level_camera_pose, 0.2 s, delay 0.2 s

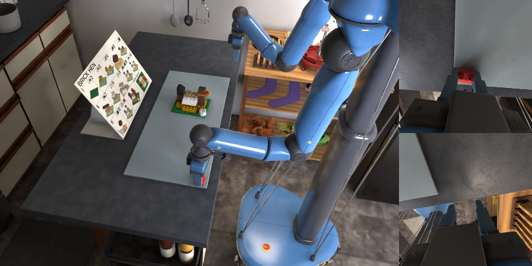R 203 910 1470, 0 100 1, 18 -1 98, 41. L 19 974 741, 0 100 0, 28 0 96, 31. Base. Camera 1910, 1 71 71, 100 -2 0
R551728617500600501518499598041 L505744435500600500528500596031 B500500500

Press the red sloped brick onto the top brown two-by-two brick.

L505740435500600500528500596000
